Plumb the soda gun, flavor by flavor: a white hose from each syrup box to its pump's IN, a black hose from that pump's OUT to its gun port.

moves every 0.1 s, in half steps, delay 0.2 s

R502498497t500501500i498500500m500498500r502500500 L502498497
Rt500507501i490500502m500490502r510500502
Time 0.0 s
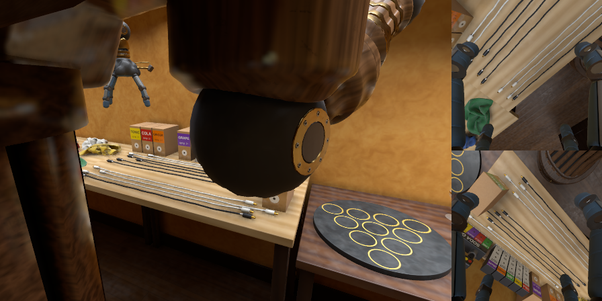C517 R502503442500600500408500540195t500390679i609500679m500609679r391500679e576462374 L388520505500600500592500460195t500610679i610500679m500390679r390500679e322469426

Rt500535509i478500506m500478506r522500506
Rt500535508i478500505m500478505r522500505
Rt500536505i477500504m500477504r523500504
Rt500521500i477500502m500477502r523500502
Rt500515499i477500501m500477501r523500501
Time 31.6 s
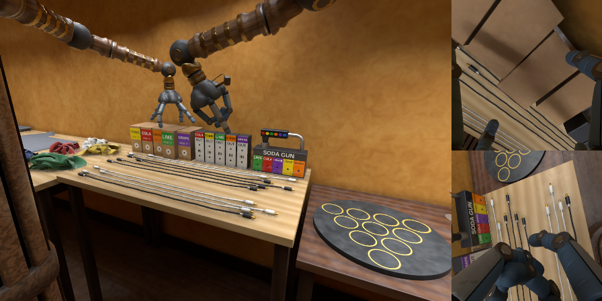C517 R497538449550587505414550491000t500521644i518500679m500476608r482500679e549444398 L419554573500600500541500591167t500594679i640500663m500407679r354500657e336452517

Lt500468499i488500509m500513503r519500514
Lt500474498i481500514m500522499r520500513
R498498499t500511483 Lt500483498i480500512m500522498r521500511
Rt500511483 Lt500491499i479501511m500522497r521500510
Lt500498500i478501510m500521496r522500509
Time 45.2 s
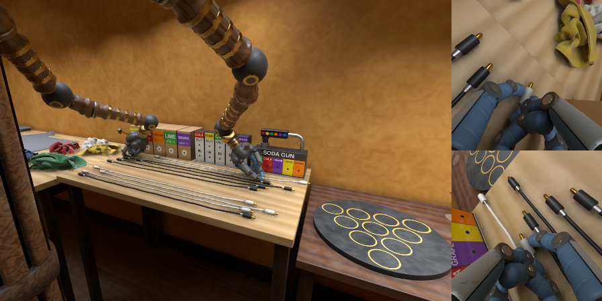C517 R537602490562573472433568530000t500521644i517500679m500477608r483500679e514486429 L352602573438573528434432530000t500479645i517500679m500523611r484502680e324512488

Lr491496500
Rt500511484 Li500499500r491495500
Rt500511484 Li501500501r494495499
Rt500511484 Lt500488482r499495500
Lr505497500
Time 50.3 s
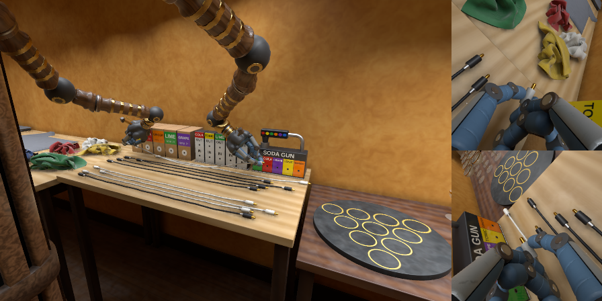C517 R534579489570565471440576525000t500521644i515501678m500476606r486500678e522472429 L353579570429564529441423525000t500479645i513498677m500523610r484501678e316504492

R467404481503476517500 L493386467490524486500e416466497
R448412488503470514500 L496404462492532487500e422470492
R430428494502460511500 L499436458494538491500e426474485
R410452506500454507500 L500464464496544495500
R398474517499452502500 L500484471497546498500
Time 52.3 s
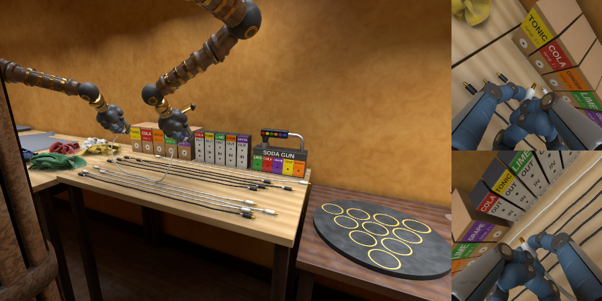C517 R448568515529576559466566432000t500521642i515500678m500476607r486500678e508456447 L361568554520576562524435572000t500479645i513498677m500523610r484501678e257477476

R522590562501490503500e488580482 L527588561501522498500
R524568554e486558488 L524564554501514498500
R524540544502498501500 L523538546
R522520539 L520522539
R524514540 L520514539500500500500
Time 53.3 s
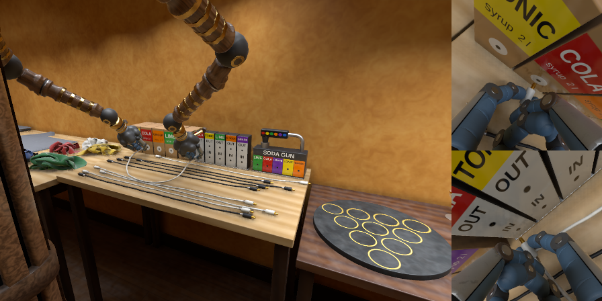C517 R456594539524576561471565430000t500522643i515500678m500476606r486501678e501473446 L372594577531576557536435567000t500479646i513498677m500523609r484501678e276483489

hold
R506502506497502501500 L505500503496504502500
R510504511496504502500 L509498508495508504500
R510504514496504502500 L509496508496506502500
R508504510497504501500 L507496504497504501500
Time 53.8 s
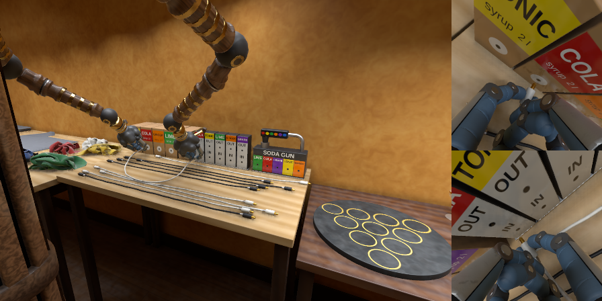C517 R456595540525576560471565430000t500522642i515500678m500476606r486501678e500473447 L372594578532577556538436567000t500479645i513498677m500523609r484501678e278480492

R507500507 L505496503
R506498506 L502496504
R506496506 L503496507
R506498506 L504496508
R506498506
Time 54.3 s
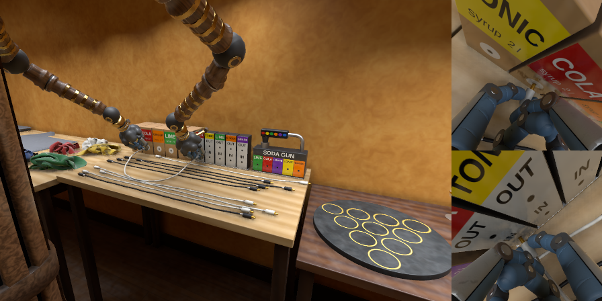C517 R458596543525577558469563429000t500522643i515501678m500476606r486501678e499473447 L373594580533578554540437567000t500479645i513497676m500523609r483499678e280477495

R504500505500500500500
hold
hold
R505498503500500500500
R503498499 L501498498
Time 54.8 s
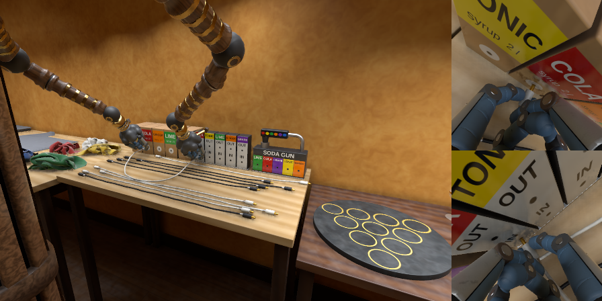C517 R458596543525578558469563429000t500522642i515503678m500476606r486503678e498473448 L373594580533578553540437567000t500479646i512495676m500523609r483498678e281477495

R500498493 L498498492
R498500489 L499500490
R498502492 L500502493
R499502497 L501502496
R501500503 L503498499
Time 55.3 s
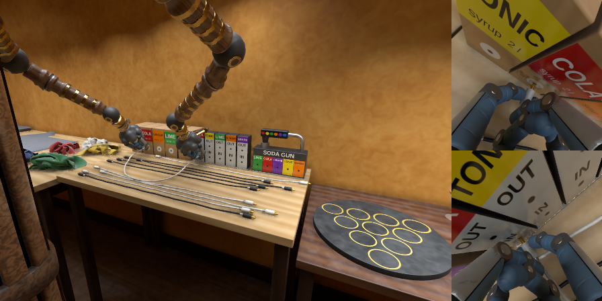C517 R458596542525578558469563429000t500522643i515501678m500476606r486501678e499473447 L373594579533578554540437567000t500479645i512497676m500523609r483501678e280478494

R502498504 L505496503
R506498506 L504496508
R506498506 L504498508
R504498505
hold
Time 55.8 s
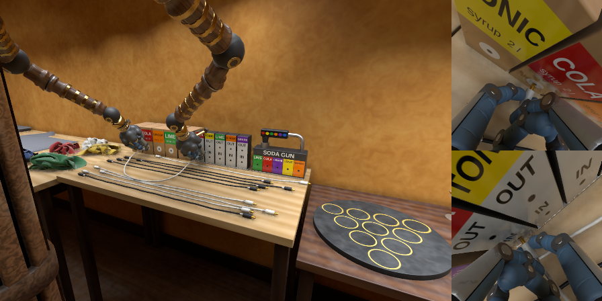C517 R458596543525578557468563429000t500522643i515503678m500476606r486502678e498474447 L373594580533578554540437567000t500479645i512496676m500523609r483498678e281477495

hold
R502498497 L501498496
R498498492 L498498489
R498498492 L498496492
R499496494
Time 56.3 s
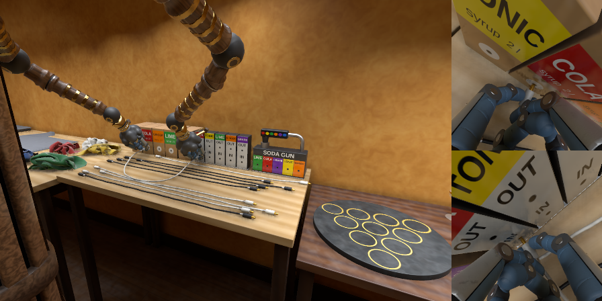C517 R458596543525578557468563429000t500522642i515502678m500476606r486502678e499474447 L373594579533578554540437567000t500479645i512497676m500523609r483500678e280478494

R501494498 L501494498
R503496502 L503496502
R504498505 L506496506
R504498508 L504496508
hold
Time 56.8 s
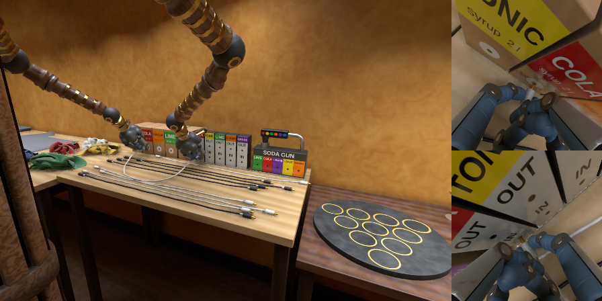C517 R458596543525578558469563429000t500522644i515502678m500476605r486502678e499474447 L374594579533578554540437567000t500479646i512497676m500523609r483500678e280477495

hold
hold
hold
R501498496e494496506 L501498496
R499498490 L498498489
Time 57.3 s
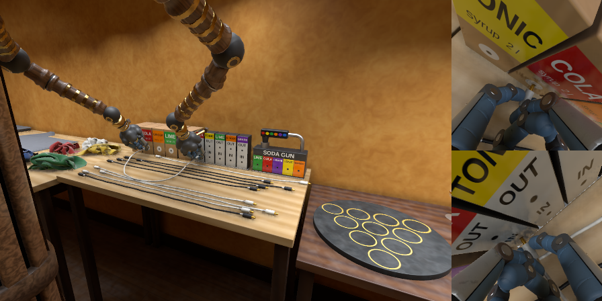C517 R458596543525578557468563429000t500522643i515503678m500476606r486503678e498474448 L374594580533578554540437567000t500479645i512495676m500523609r483498678e281477495

R499496490
R502494494 L499494494
R503494499 L500492500
R503496502 L501494503
R504498505 L504498505
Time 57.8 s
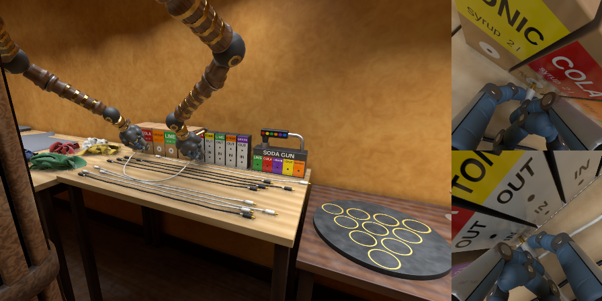C517 R458595543525578558469563429000t500522642i515501678m500476606r486501678e499472448 L373594579533578554540437567000t500479644i512498676m500523609r483501678e279477495

R506498506 L506498506
R506498506
hold
hold
hold
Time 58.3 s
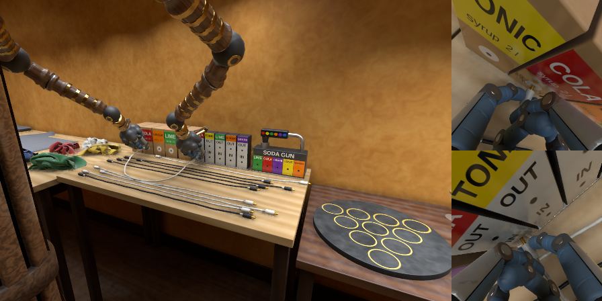C517 R458595543525578557468563429000t500522643i515503678m500476605r486503678e498472448 L373593580533578554540437567000t500479646i512496676m500523608r483499678e281476495

R501498496
R499498490
R498500492
R499502494
R500500500
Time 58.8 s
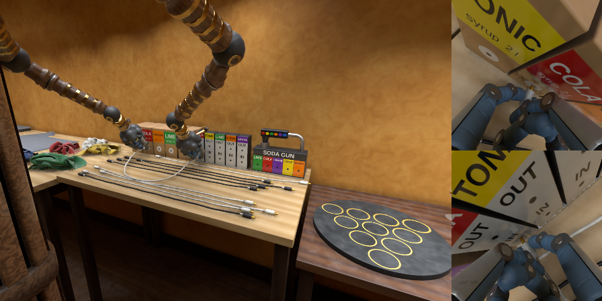C517 R458595542525578558469563429000t500522642i515501678m500476606r486501678e499472448 L374593580533578554540437567000t500479645i512496676m500523609r483499678e281476495

R502498504
R504498505
R506498506
R506498506
hold
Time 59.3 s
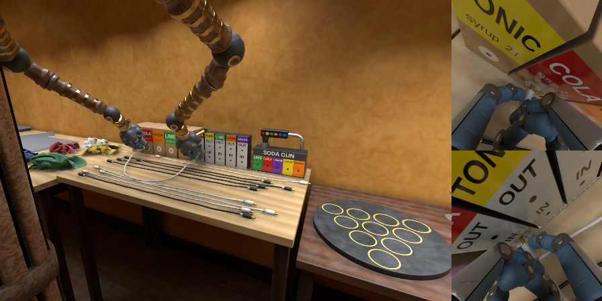C517 R458595543525578557468563429000t500522643i515503678m500476606r486502678e498473448 L374593580533578554540437567000t500479645i512496676m500523609r483499678e281476495

hold
R501498496
R498498489
R497502491
R499504494
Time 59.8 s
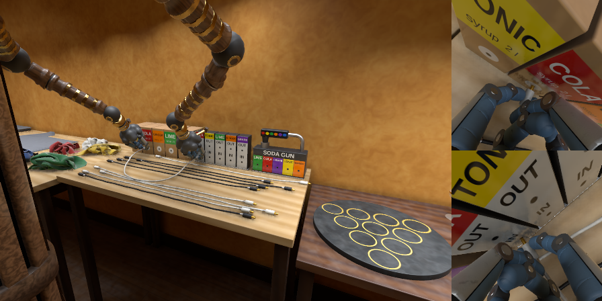C517 R458595543525578558468563429000t500522643i515502678m500476605r486502678e499473448 L374593580533578554540437567000t500479645i512496676m500523609r483499678e281476495

R500502500
R502498504
R504498505
R506498506
R506498506
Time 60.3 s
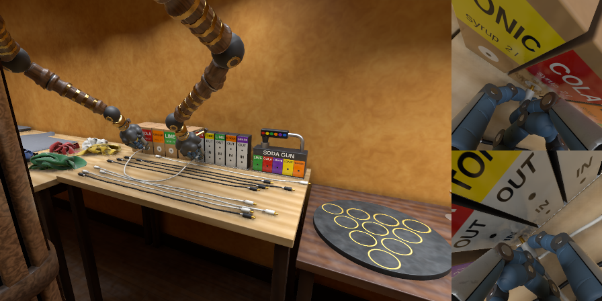C517 R457596543525578558469563429000t500522642i515502678m500476606r486501678e498473448 L374593580533578554540437567000t500479646i512496676m500523608r483499678e281476495

hold
hold
R501498496
R499496487
R500494488
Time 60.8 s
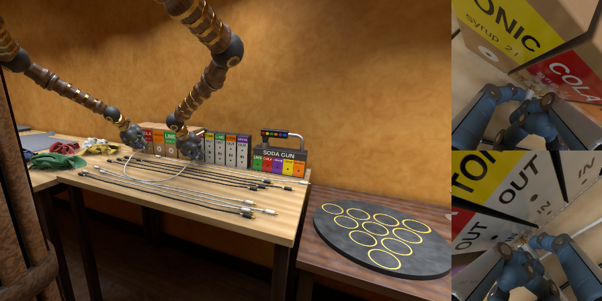C517 R457596543525578557468563429000t500522643i515502678m500476605r486502678e498473448 L374593580533578554540437567000t500479645i512496676m500523609r483499678e281476495

R504490493
R506490499
R505494503
R506498506
R506498506
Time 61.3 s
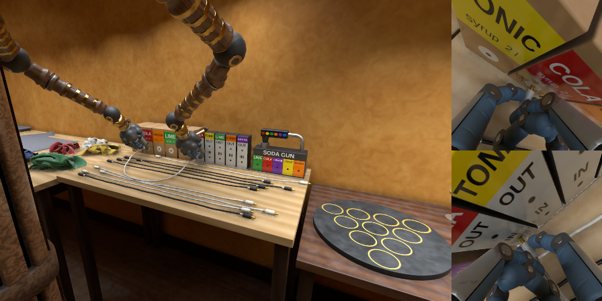C517 R458595543525578558469563429000t500522643i515501678m500476605r486500678e499472447 L374593580533578554540437567000t500479644i512496676m500523609r483499678e281476495

R504498505
hold
R502498501
hold
hold
R504496505 L506496506
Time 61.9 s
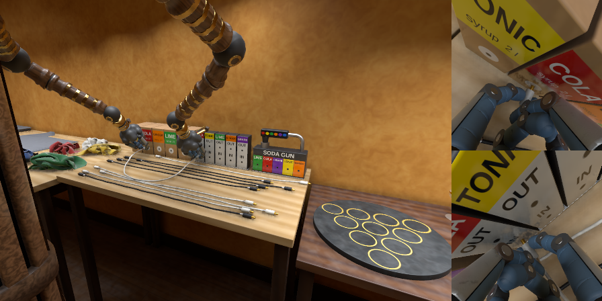C517 R459595543525578557468563429000t500522642i515502678m500476606r486502678e499472448 L374593580533578554540437567000t500479645i512496676m500523609r483499678e281476495

R508494510 L508496510
R507492512 L507494512
R507494512
R505494510 L502496508
L500496507
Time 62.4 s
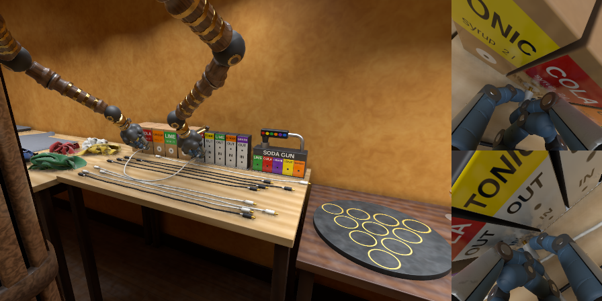C517 R459594545525578557469563429000t500522643i515504678m500475605r486503678e499472448 L374593582533578553540437567000t500479646i512494675m500523608r483497678e282475497

R504494508 L503494507
R506494506
R503496499 L501500498
R502500494 L499502494
R501502496 L499502494
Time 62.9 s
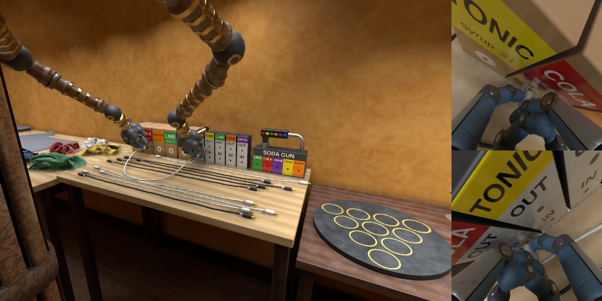C517 R459594545525578557468563429000t500522643i515505678m500476605r486504678e499472448 L374593582533578553540437567000t500479645i512494675m500523608r483497678e282475497

hold
hold
hold
R503496499 Lt500489483i505500499r497500500
Li509500501r494500500
Li509500500r493500500
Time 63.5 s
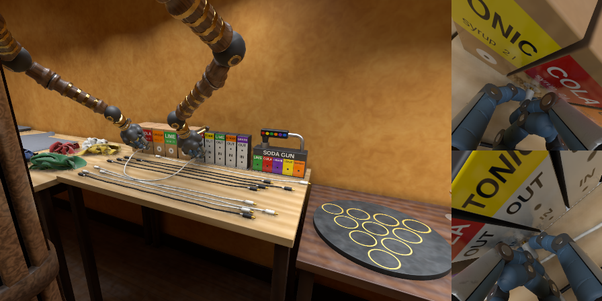C517 R459594544525578557469563429000t500522642i515503678m500476605r486502678e499472448 L374593581533578554540437567000t500479644i512496675m500523608r482499678e281476496

Li509500500
Lt500489484i505502501r500500501
L501498496i501503502r503501501
Li497503502
Li496502502r503501500
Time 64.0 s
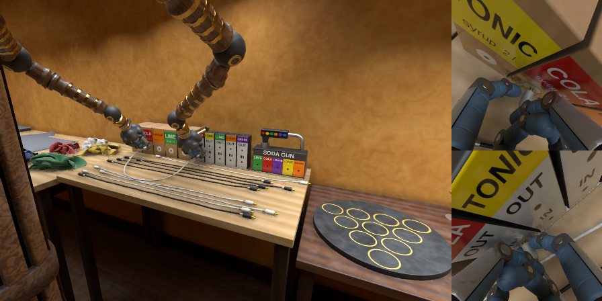C517 R459594544525578557469563429000t500522643i515503678m500475605r486502678e499472448 L374593582533578554540437567000t500479646i523498676m500524607r477499679e281476496

Li498501502
Li499501501
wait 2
Rt500510486i509500501m500499507r491500501
Ri509500500
Ri509500500r491500500
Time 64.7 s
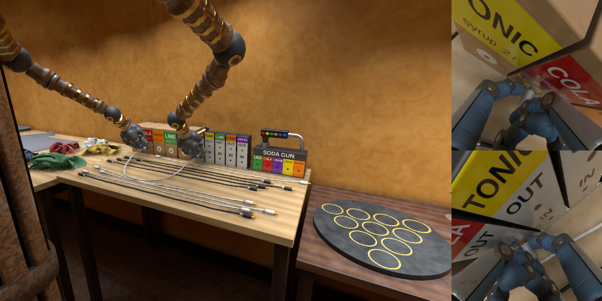C517 R459594544525578557469563429000t500522643i515503678m500476605r486502678e499472448 L374593581533578554540437567000t500479645i520500679m500524608r480500679e281476496

Ri505499500
Rt500510484i499498501r500499500
Rt500510484i497498501r503498501
Ri496498501
Ri495498500 Lt500489483
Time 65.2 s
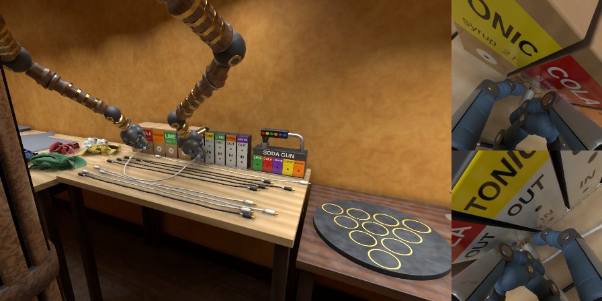C517 R459594545525578558469563429000t500522642i523501679m500476605r477502678e499472448 L374593582533578554540437567000t500479644i520500679m500524608r480500679e281476496

Rt500510485i494498499r503499499
Ri494497499 Lt500489483
Rt500510486i496497499r503498500 Lt500489484
Ri500496499r501499500
R499498497i503496499m500499507r499500500 L501498496t500489484
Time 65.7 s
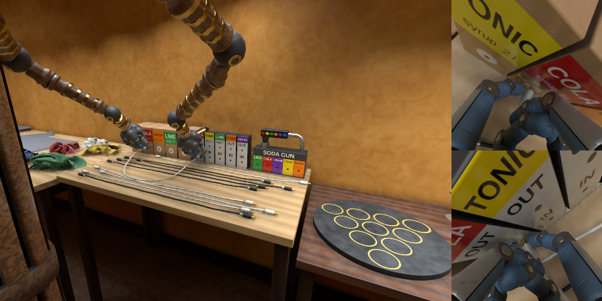C517 R459594545525578557469563429000t500522643i517501679m500476605r481500678e499472448 L374593581533578554540437567000t500479644i520500679m500524608r480500679e281476496

R496502488504500498500i507497500r497500500 L498502489503496499500
R492504480507500497500i509498500e493510500 L496504481507492497500
R489506473507500497500t500510484i505501501r499500500 L496504476509490497500
R489506473507500497500i499502501 L495504478509488497500
R490508472507500497500e499528487 L497504479508488498500e492558457
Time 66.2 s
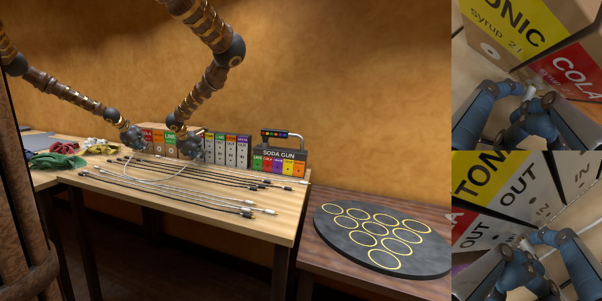C517 R458595542527575560470566431000t500522643i524497678m500476605r480500679e499473447 L373594579531575558536434566000t500479644i520500679m500524608r480500679e278483490

R494506477507500497500t500510485i496502500e500534486 L496504481507490497500t500489483
R495504485506500499500t500510486 L500500486t500489483
R497502493503500499500 L500500493503498499500t500489484
R501498498
hold
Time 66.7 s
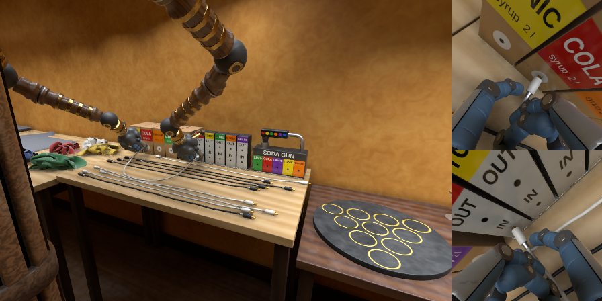C517 R456596537528572563471569434000t500522644i520500679m500476605r480500679e500478444 L372595575528572563530431566000t500479644i520500679m500524608r480500679e275493482

hold
Rm500499507
hold
R503498499
hold
hold
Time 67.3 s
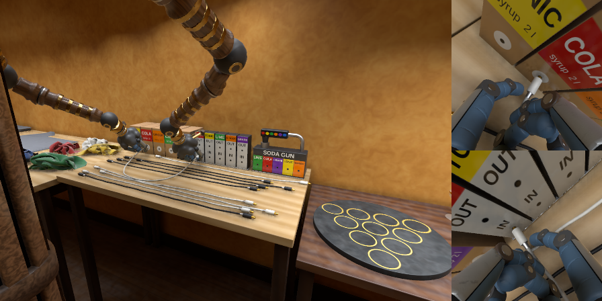C517 R456596537528572563471569434000t500522643i520500679m500476605r480500679e500478444 L372595575528572564530430565000t500479644i520500679m500524608r480500679e275493482

Lt500489483
Lt500489484
Li484500493r516500492
Li481500489r519500489
Lt500489484i481500488r519500488
Li482500488r518500488
Li482499487r518499488
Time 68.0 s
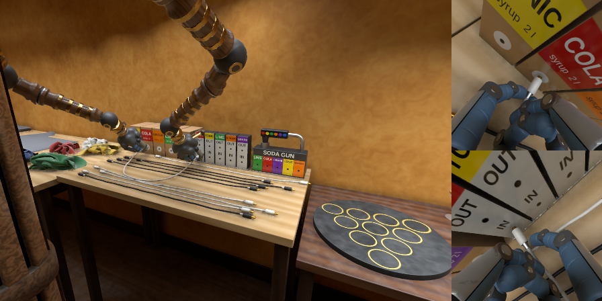C517 R456596537528572563471569434000t500522644i520500679m500476604r480500679e500478444 L372595575528572564530430565000t500479644i512500675m500524607r488500675e275493482

hold
Lt500489483r518500488
R501498496 Lt500489483i482500488
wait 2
Ri491500499r509500499
Ri481500489r519500489
Ri481500489r519500489
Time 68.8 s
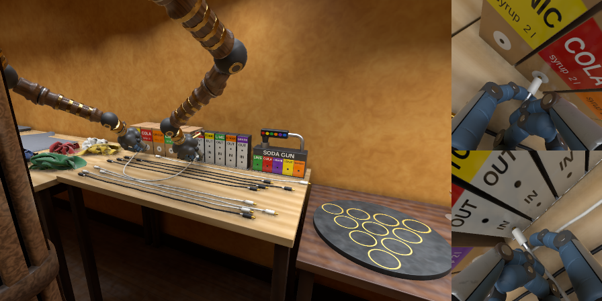C517 R456596537528572563471569434000t500522644i519500679m500476604r481500679e500478444 L372595576528572564530430565000t500479644i512500675m500524607r489500675e275493482

Ri481500488r519500488
Ri482500488r518501488
hold
Rt500510485i481500487r518500487
hold
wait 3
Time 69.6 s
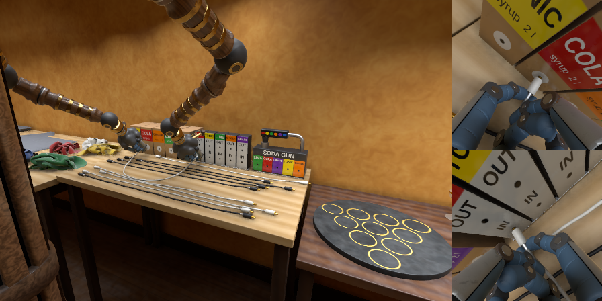C517 R456596538528572563471569434000t500522643i512500676m500476604r489500675e500478444 L372595576528572564530430566000t500479643i512500675m500524608r489500675e275493482

hold
R502496504 L502494504
R505492510 L505490510
R509490515 L508488517
R515490522 L511490524
R517492525 L511492527
R519492526t500510486 L511492527
